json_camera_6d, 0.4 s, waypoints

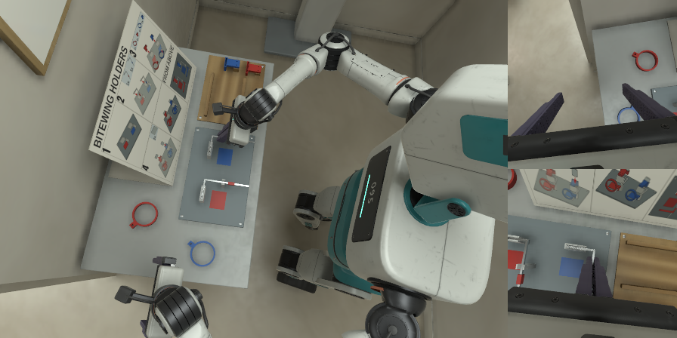R -99 -98 975, -44 21 87, 12 -95 29, 3. L -240 291 753, -45 21 87, 11 -95 29, 128. Base. Camera 960, 11 -28 -95
{"right": {"position": [-0.099, -0.098, 0.975], "rotation": [-0.889, -0.230, -0.395, 0.117, -0.950, 0.289], "gripper": 0.003}, "left": {"position": [-0.240, 0.291, 0.753], "rotation": [-0.887, -0.228, -0.403, 0.114, -0.951, 0.288], "gripper": 0.128}, "base": [0.000, 0.000, 0.000]}

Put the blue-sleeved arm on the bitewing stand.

{"right": {"position": [-0.101, -0.098, 0.977], "rotation": [-0.889, -0.229, -0.395, 0.117, -0.951, 0.287], "gripper": 0.000}, "left": {"position": [-0.240, 0.290, 0.753], "rotation": [-0.886, -0.230, -0.402, 0.117, -0.951, 0.285], "gripper": 0.128}, "base": [-0.001, 0.000, 0.000]}
